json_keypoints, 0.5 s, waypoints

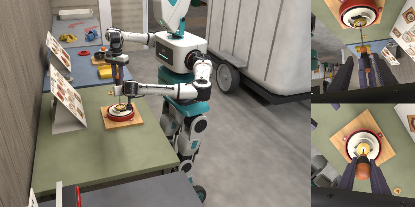R 435 -10 1095, 0 0 -100, 59 -81 0, 29. L 458 121 1105, -16 -87 -47, 98 -18 0, 48. Base. Camera 885 1314 1745, -40 -77 -50, -89 46 0
{"right": {"points": [435.2, -10.4, 1215.0, 420.9, 9.9, 1095.1, 449.4, -29.6, 1094.9]}, "left": {"points": [477.0, 225.3, 1161.4, 492.0, 115.1, 1104.8, 424.8, 127.1, 1104.8]}, "base": [0.0, 0.0, 0.000]}

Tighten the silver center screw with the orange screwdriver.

{"right": {"points": [436.2, -9.7, 1209.1, 438.8, 0.1, 1089.1, 434.3, -19.4, 1089.1]}, "left": {"points": [477.1, 225.3, 1161.3, 492.0, 115.1, 1104.8, 424.8, 127.1, 1104.8]}, "base": [-0.2, 0.0, 0.000]}
